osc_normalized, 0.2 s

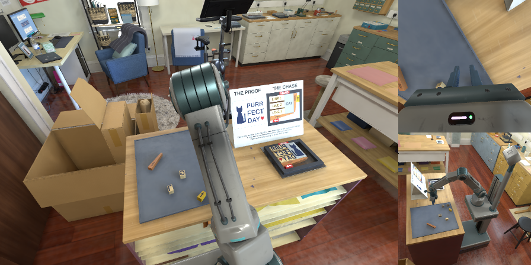R 554 -84 86, -1 0 -100, -46 -89 1, 24. Base. Camera 4 126 719, 72 -21 -67, -29 -96 0

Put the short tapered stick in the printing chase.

[0.136, 0.307, -0.005, -0.011, 0.004, -0.107, 0.56, 0.000, 0.000, 0.000]
